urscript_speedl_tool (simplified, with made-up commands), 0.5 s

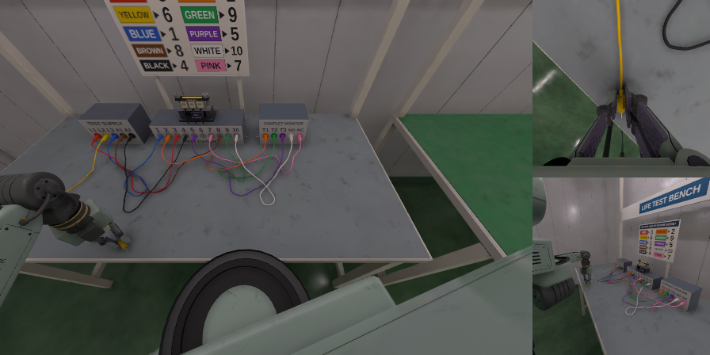R -423 508 172, 0 100 0, 61 0 79, 12. Base. Head -18 52. Camera 527, 0 79 62, 100 0 0

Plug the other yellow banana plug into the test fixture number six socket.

speedl(in_tool([0.000, 0.006, -0.056, 0.00, 0.00, -0.04]), a=5)
rq_move(255)
set_base([0.000, 0.000, 0.000])
set_head([0.00, 0.00])
